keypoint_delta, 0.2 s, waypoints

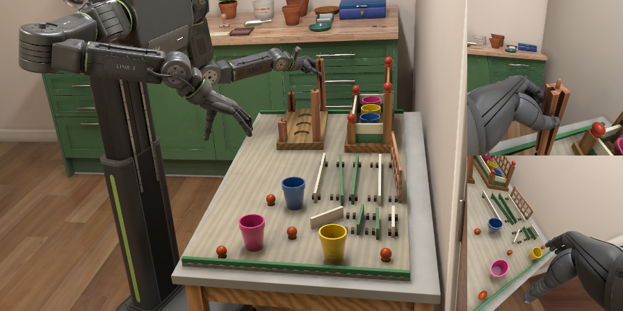R -70 538 1269, 0 100 0, 99 0 16, 81, tips 13 -10 103, 18 89 104, 3 90 105, -11 90 102, -24 88 86. L 265 704 2199, 79 61 -9, -21 13 -97, 21, tips 15 -16 106, 17 -50 105, 3 -49 105, -8 -34 55, -18 -33 50. Base. Camera 910, -4 43 90, 99 10 0

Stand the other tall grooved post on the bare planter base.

R501500500499499500499500500 L500509500503500515496504484t494472490i500510496m500508496r500500500l500500500 B500500500
